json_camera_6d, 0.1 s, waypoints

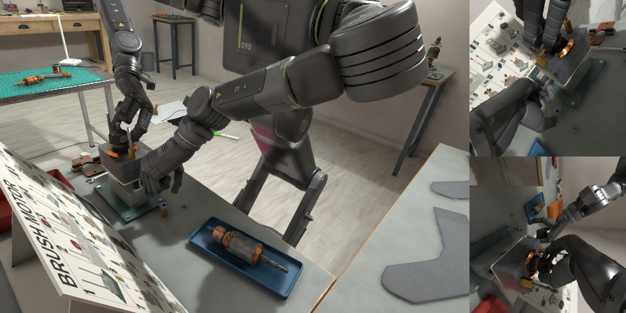R -254 -47 636, -42 89 -17, 85 32 -42, 29, tips 15 23 125, 24 67 125, 6 66 126, -10 40 66, -22 39 59. L -161 77 638, -6 83 56, 93 -15 33, 22, tips 15 -21 125, 15 -73 126, 6 -43 74, -10 -40 66, -22 -39 60. Base. Camera 1303, 6 -85 -52
{"right": {"position": [-0.254, -0.047, 0.636], "rotation": [0.325, 0.317, 0.891, 0.849, 0.317, -0.422], "gripper": 0.029, "thumb": [0.015, 0.023, 0.125], "index": [0.024, 0.067, 0.125], "middle": [0.006, 0.066, 0.126], "ring": [-0.010, 0.040, 0.066], "little": [-0.022, 0.039, 0.059]}, "left": {"position": [-0.161, 0.077, 0.638], "rotation": [-0.356, -0.538, 0.764, 0.933, -0.152, 0.327], "gripper": 0.022, "thumb": [0.015, -0.021, 0.125], "index": [0.015, -0.073, 0.126], "middle": [0.006, -0.043, 0.074], "ring": [-0.010, -0.040, 0.066], "little": [-0.022, -0.039, 0.060]}, "base": [0.000, 0.000, 0.000]}

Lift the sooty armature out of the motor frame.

{"right": {"position": [-0.253, -0.047, 0.636], "rotation": [0.325, 0.317, 0.891, 0.849, 0.317, -0.422], "gripper": 0.010, "thumb": [0.018, 0.054, 0.114], "index": [0.022, 0.055, 0.122], "middle": [0.006, 0.055, 0.120], "ring": [-0.010, 0.040, 0.063], "little": [-0.021, 0.039, 0.057]}, "left": {"position": [-0.162, 0.077, 0.639], "rotation": [-0.356, -0.538, 0.764, 0.933, -0.152, 0.327], "gripper": 0.021, "thumb": [0.015, -0.021, 0.125], "index": [0.015, -0.073, 0.126], "middle": [0.006, -0.043, 0.074], "ring": [-0.010, -0.040, 0.066], "little": [-0.021, -0.039, 0.059]}, "base": [0.000, 0.000, 0.000]}
